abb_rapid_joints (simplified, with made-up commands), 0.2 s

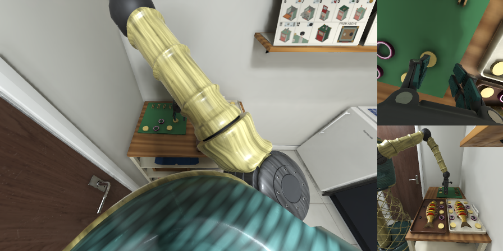R joints 118 -1 -26 105 57 -28 -25, 672 -437 65, 0 0 -100, -65 -76 0, 56. Torso joints 826. Base. Head -40 51. Camera 109 -50 790, 49 -41 -77, -65 -76 0
MoveAbsJ [118.3,-1.0,-25.8,104.9,57.2,-27.6,-25.1], v10, fine, tool0;
g_MoveTo 56.0;
Set_torso [826.5];
Set_base [0.0,0.0,0.0];
Set_head [-40.2,50.5];

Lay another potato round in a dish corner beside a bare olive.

MoveAbsJ [116.8,-3.1,-25.6,102.6,57.7,-28.8,-22.7], v200, fine, tool0;
Set_base [-0.1,0.0,0.0];
